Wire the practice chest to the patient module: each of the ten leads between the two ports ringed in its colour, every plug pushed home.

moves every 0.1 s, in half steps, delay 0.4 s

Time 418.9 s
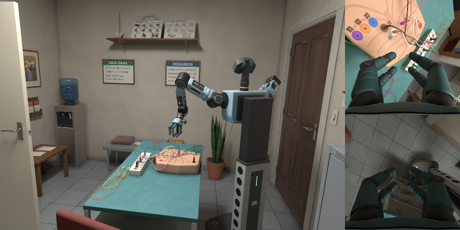C512 R682630768510600502536498407024t518480631i519520631m481520631r481480631e723521740 L507626669467584457430448451024t519520631i519480631m481480631r481520631e521519645

Le495568459
Le497558470
Le499548478
Le500538483
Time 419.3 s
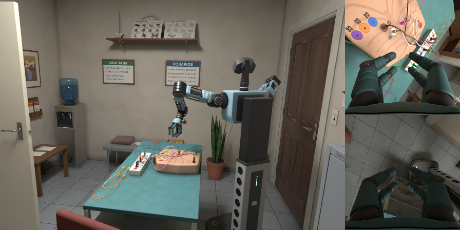C512 R681630768510599502536498407024t518480631i519520631m481520631r481480631e723522740 L506626669468584457430448450024t519520631i519480631m481480631r481520631e516535631

Le500534487
hold
Le500524493
L504498499
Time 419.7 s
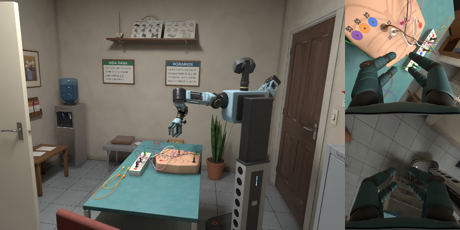C512 R681630768510599502536498407024t518480631i519520631m481520631r481480631e723521740 L506626669467584457430448451024t519520631i519480631m481480631r481520631e515545625

L516498508496504498500
L534498519492508496500
L559496536484516492500
L577496547476522488500e480570577
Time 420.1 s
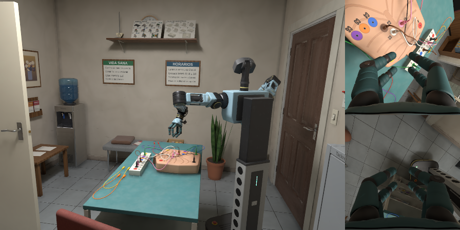C512 R681630768510599502536498407024t518480631i519520631m481520631r481480631e723521740 L506626669467584457430448451024t519520631i519480631m481480631r481520631e516549623

L580498547474524485500e484562589
L571498545474524485500e486530595
L560500537476522485500e492506596
L553498535478520487500e495486596
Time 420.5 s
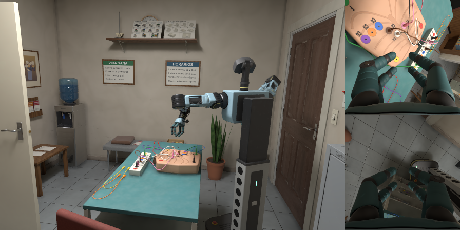C512 R681630768510599502536498407024t518480631i519520631m481520631r481480631e723521740 L513626673467583454426447459024t519520631i519480631m481480631r481520631e514555626

L559504539474522485500e502492606
L579522553464532475500e518502641
L596550565451540464500e543508678
L596582568445542456500e569516686
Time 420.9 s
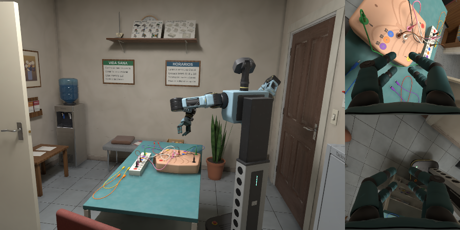C512 R681630768510599502536498407024t518480631i519520631m481520631r481480631e723521740 L526626681467578446416450479024t519520631i519480631m481480631r481520631e512563642

L580604560447538455500e590526670
L561618545455532456500e593554625
L543616531465526463500e588574584
L528604514476518471500e571576549
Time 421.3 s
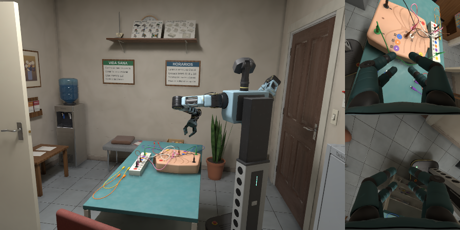C512 R681630768510599502536498407024t518480631i519520631m481520631r481480631e723521740 L540631691467568435408462508024t519520631i519480631m481480631r481520631e514562666

L514590502483512478500
L505570494
L500548490
L498526491
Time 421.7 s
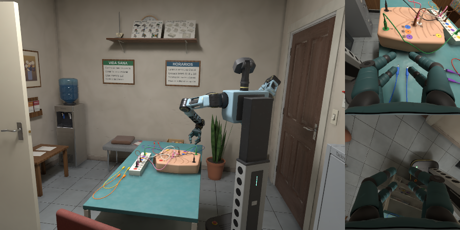C512 R682630769510599502536498407024t518480631i519520631m481520631r481480631e723521740 L550648699468556423406488531024t519520631i519480631m481480631r481520631e530570692

hold
hold
hold
hold
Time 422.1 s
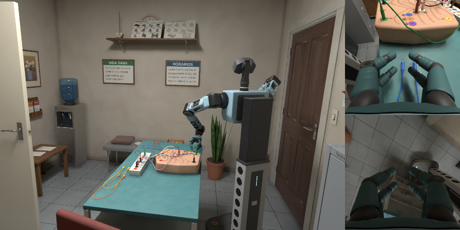C512 R682630768510599502536498407024t518480631i519520631m481520631r481480631e723521740 L551662699469552420407500536024t519520631i519480631m481480631r481520631e538580695

L497514492494500502500
L494530485490498503500
L494540482486496505500
L495540486486496505500
L497534490489498506500
